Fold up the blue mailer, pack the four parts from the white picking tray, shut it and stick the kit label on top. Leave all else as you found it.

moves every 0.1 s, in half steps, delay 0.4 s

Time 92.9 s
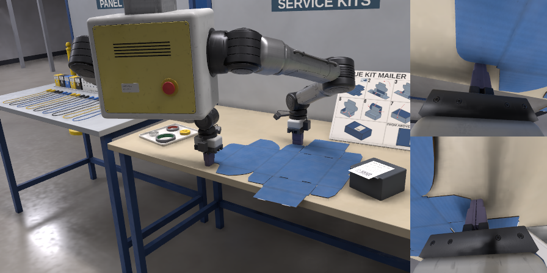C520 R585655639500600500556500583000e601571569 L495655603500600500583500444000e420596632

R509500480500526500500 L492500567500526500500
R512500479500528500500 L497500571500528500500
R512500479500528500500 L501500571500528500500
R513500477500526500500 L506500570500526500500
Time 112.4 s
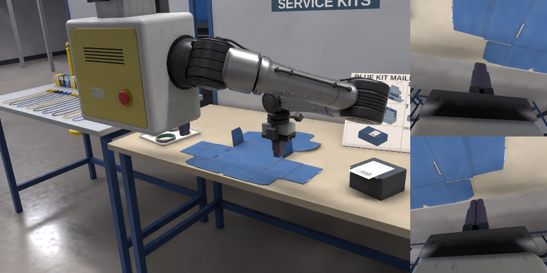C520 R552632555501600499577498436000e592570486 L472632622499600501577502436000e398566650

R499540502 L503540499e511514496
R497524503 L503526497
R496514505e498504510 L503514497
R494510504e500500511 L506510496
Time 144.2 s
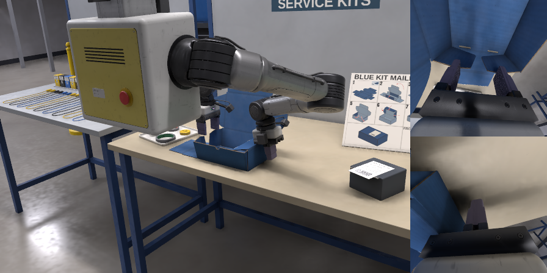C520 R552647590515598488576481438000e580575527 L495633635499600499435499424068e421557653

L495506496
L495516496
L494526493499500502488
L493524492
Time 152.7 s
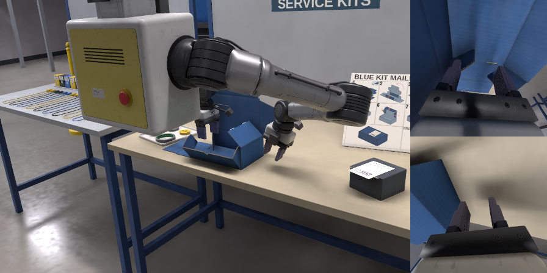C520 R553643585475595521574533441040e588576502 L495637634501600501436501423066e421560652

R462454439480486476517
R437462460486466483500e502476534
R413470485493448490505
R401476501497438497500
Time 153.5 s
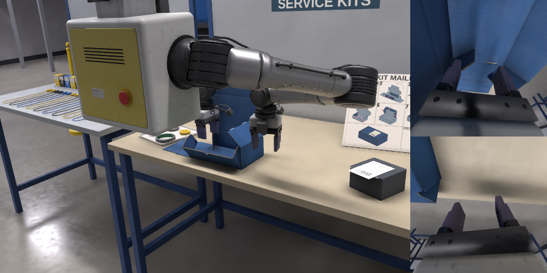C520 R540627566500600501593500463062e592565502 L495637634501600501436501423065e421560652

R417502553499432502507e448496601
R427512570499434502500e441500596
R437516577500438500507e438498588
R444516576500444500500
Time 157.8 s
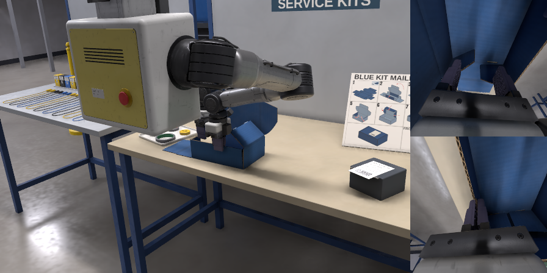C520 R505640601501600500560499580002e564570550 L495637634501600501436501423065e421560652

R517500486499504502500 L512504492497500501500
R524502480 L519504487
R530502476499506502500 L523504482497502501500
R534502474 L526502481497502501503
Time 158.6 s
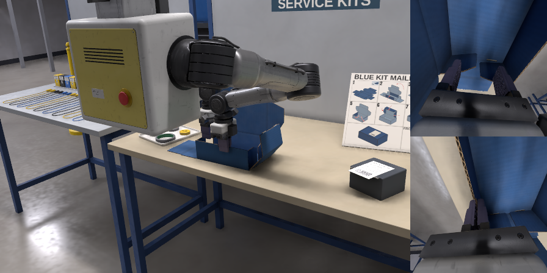C520 R511640597501600500561499579003e569570546 L500636631499600500439499421065e426560652

R518500489 L512498492500502500500
R512500492 L507502494
R506500496500502500500 L502506496
L499512497500500500496
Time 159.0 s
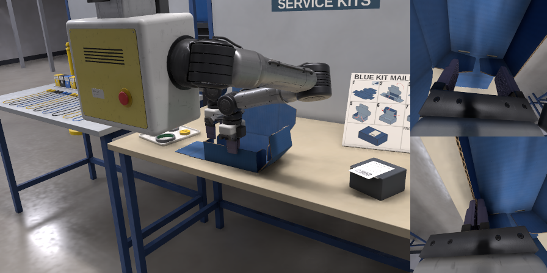C520 R518640592500600500563500578003e574569540 L505635628499600499437498422076e432560651

L495518496
L494522493497500501491
L495524496
L497524497
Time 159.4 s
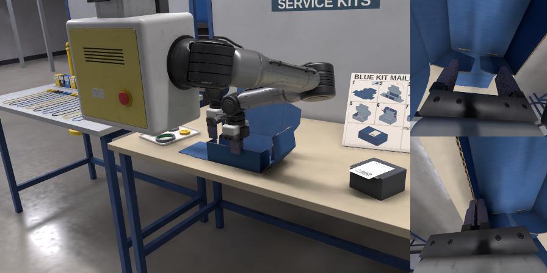C520 R520640590500600500563500578003e576568537 L506635627499600499437499423075e434560650

L496520498
hold
hold
R501498498499502502510
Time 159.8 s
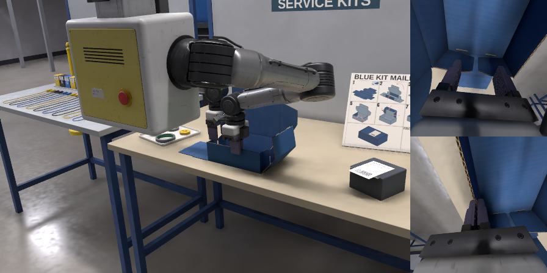C520 R520640590501600500564499577003e576568537 L506637626500600500437500423064e434561650

R501496498499502502523
R501494498
R501490498e504486502
R501470498e506478501
R499450497500502500512e509472500
R499444488500514500500e515472491
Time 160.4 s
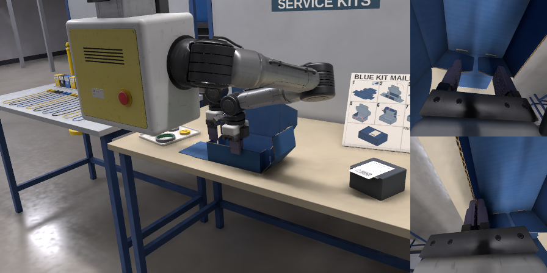C520 R520640590501600500564500577003e576568537 L506637626500600500437500423064e434561650

R501448478500526500504e518476484
R503460475500534500500e517484481
R502474470500538500506
R501478463500548500500
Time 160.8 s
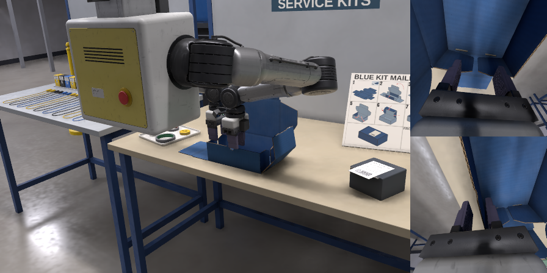C520 R520632590500600500565500576029e578564537 L506637626499600499437499423065e434561650

R504478458497558501507
R506476452499564502500
R512476448501568503506
R527480449501568507500
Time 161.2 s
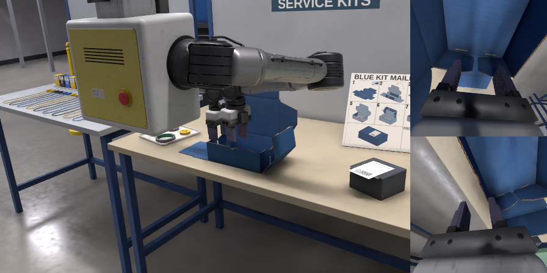C520 R520624584500600501584499555039e581560533 L506637626499600499437499422065e434561650

R546486453502564514505e535500408
R569496459504554521500e537494383
R587506467508544526504
R594510472510538526500
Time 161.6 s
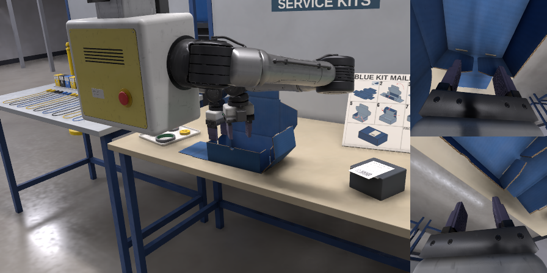C520 R523619574499600501600501509052e586561524 L506637626499600499437499422065e434561650

R596510473510534526504
R596510473512534527500
R595510475512534527503
R591518488513532530500
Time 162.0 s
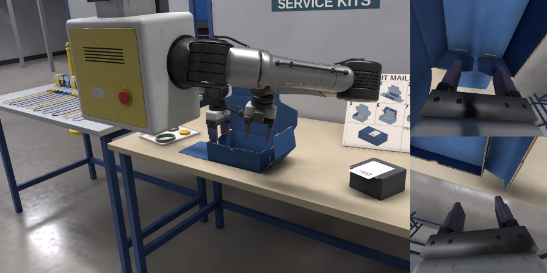C520 R539618566484598509594518470061e593561500 L506637626499600499437499422065e434561650

R583530505517528534500
R560546532522518534500
R537558554525506531500
R517552554522502525500
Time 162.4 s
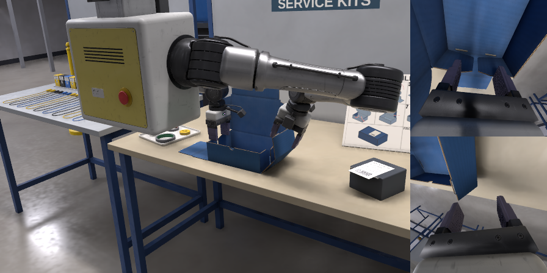C520 R559621561467592523577540451068e594560474 L506637626499600499437499422065e434561650

R510536537514500517500e494534532
R504518520507500508500
hold
hold
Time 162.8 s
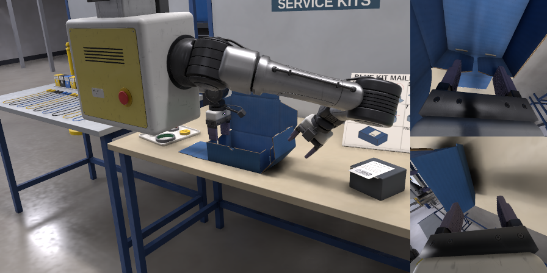C520 R572631569450576542558565452068e592567471 L506637626499600499437499422065e434561650

hold
hold
hold
R487500509
R476500520501498503500
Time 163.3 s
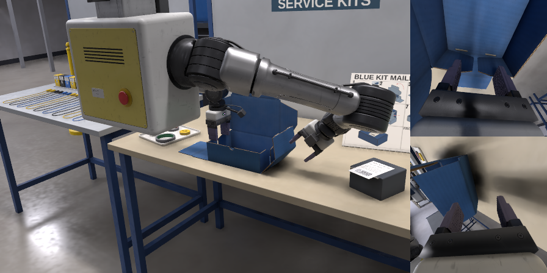C520 R572634572446571545554571455068e591572476 L506637626499600499437499422065e434561650

R470500524503498503500
R470500522503500503500
R470498522504500506500
R470498524506500507500
R470500524506500507500
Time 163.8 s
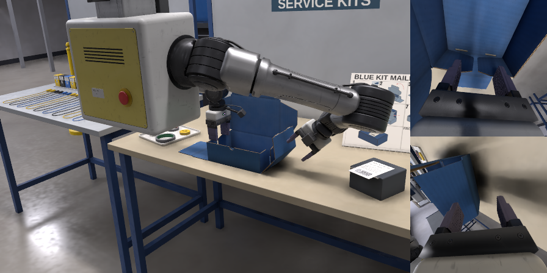C520 R570634575445570545554571455068e591572478 L506637626499600499437499422065e434561650

R470502524506500507500
R470502524506500507500
R470502522
R470502522498500499500
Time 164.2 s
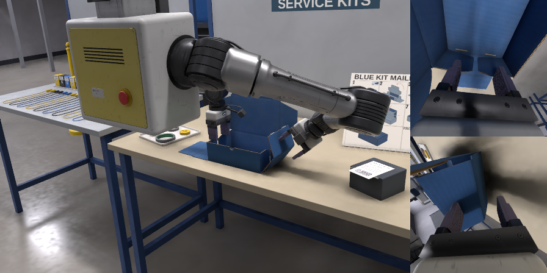C520 R563634580442566547552575458068e590575481 L506637626499600499437499422065e434561650

R470504522496500494497e503492532
R471506520493500490500
R474508519489500486500
R477510518482500481500
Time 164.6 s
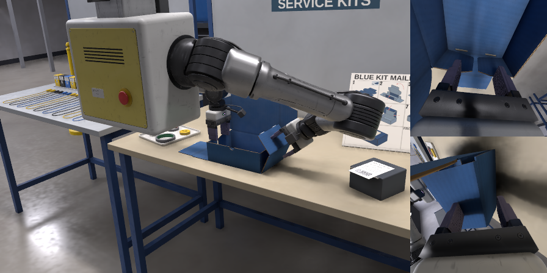C520 R557634585439562550548578461068e588579485 L506637626499600499437499422065e434561650

R480510515481500478500
R489508506485500480497
R498506499488500483500
R501504498493500492497
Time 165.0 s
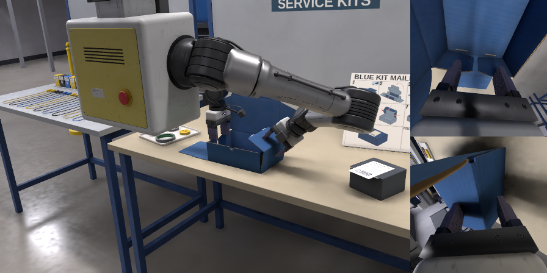C520 R551636590444569546553573456068e589577493 L506637626499600499437499422065e434561650

R501502498497500497500
R501502498498500499497
hold
hold
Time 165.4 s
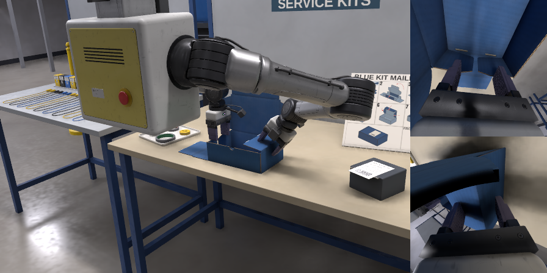C520 R548637592455581538563559449062e590572501 L506637626499600499437499422065e434561650

R501504498495500491497
R499506497488500483500
R498506499481500478497e500474539
R499508497478500475500
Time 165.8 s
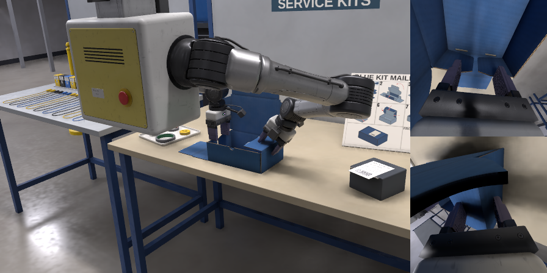C520 R548637593456582536563557448056e590571502 L506637626499600499437499422065e434561650

R502510496477500472497
R502510496477500472500
R502510496477500472497
R502512495477500474500
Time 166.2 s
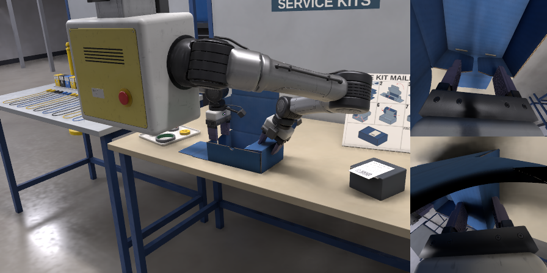C520 R548638593464589529568546444050e590568507 L506637626499600499437499422065e434561650

R504516495480500476497
R502522495483500479500e483494543
R502528495487500485497
R502530496493498492500
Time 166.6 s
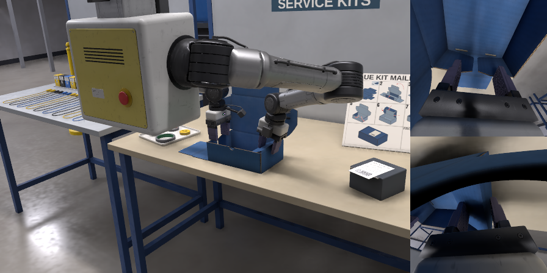C520 R548640592484598514575521438045e588564517 L506637626499600499437499422065e434561650

R503528493493500492497
R504524491492500490500
R507522485486500483500
R509520480479500478500
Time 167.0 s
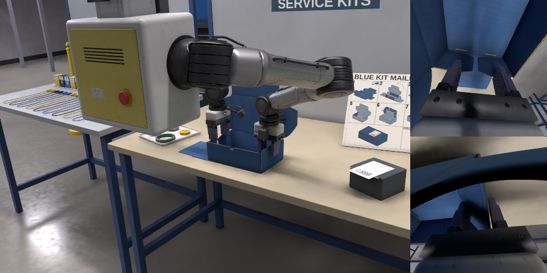C520 R549644592499600501577502436039e585563525 L506637626499600499437499422065e434561650

R508516482481500478500
R507512484487500485500
R504510486493500492497
R503510488495500496500
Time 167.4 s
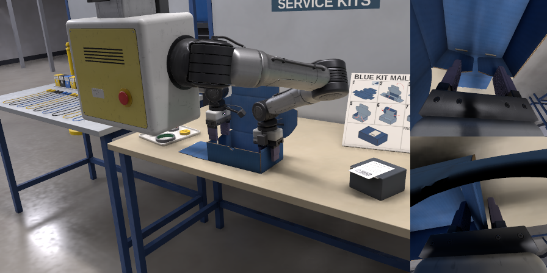C520 R550649590507600495577491437036e582565529 L506637626499600499437499422065e434561650

hold
hold
hold
R500508489500500500497
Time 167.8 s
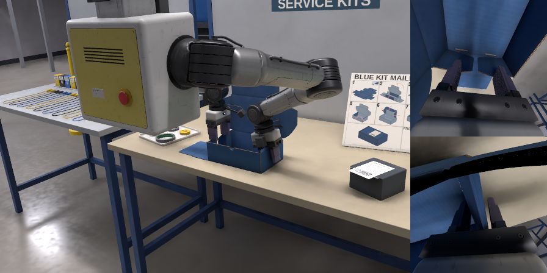C520 R551650589518597486575477438036e579565534 L506637626499600499437499422065e434561650

hold
R502508490498500499497
hold
R502508490500500500497
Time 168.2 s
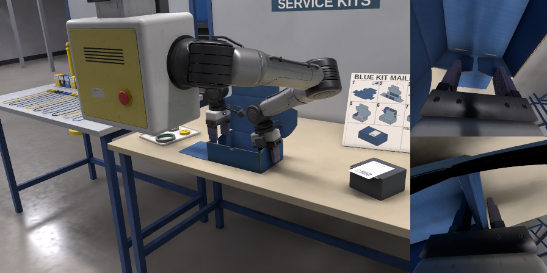C520 R551650589519597485575476438034e579565534 L506637626499600499437499422065e434561650

hold
R502508490498500499497
hold
R502508490500500500497
